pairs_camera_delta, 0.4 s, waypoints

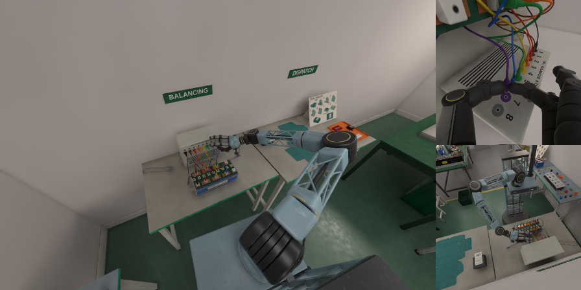R 1 19 1091, -90 27 35, -44 -50 -75, 4, tips 0 -17 159, 30 94 177, 0 10 160, -30 94 177. Camera 956, 0 -71 -71

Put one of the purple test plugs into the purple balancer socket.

position x=-9 y=-15 z=+16 rotation rx=+0.7 ry=-0.7 rz=-0.2 grip=-4 thumb thumb_x=+0 thumb_y=+10 thumb_z=-6 index index_x=+0 index_y=+0 index_z=+0 middle middle_x=+0 middle_y=-14 middle_z=-9 ring ring_x=+0 ring_y=-1 ring_z=+0
